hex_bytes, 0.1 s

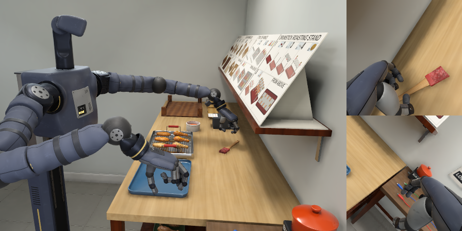R -13 403 685, 14 99 2, 97 -14 18, 54, tips 15 12 124, 23 81 125, 6 82 126, -10 40 66, -22 39 60. L 300 495 1390, 0 100 0, -82 0 58, 17, tips 17 -24 106, 17 -69 107, 6 -43 74, -10 -40 67, -21 -39 60. Base. Camera 1471, 0 28 96, 100 -1 0

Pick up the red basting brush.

8048098058008008006FB8008008008008008008008008008008008008008008007FB8097FE800800800D2D8008008008008008008008008008008008008008008008068007D4
